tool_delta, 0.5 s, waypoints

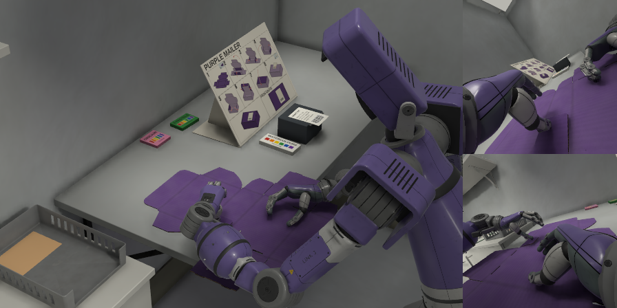R 138 1252 1610, -57 51 -65, -82 -26 51, 49, tips 17 17 124, 21 80 126, 4 81 125, -9 83 121. L -35 1229 1624, 12 81 58, -17 59 -79, 56, tips 15 -15 125, 20 -86 128, 4 -86 125, -12 -89 121. Base. Camera 1273, 0 54 84, 100 0 0

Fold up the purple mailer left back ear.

R495497504502500502512t497490500i500501500m500502500r496498501 L497504489505500500471t500490498i501513496m500511500r500511500 B500500500
